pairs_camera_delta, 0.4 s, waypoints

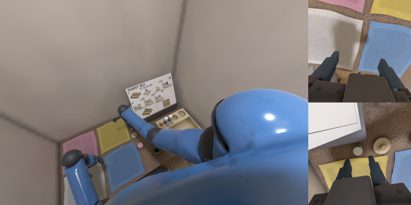R -215 193 923, 1 63 77, 50 67 -55, 42. L -376 397 662, 0 63 77, 87 -38 32, 94. Base. Camera 927, 0 -63 -78

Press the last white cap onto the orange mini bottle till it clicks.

R: position x=+0 y=+2 z=+9 rotation rx=+0.2 ry=-0.3 rz=+0.2 | L: position x=+0 y=+0 z=+0
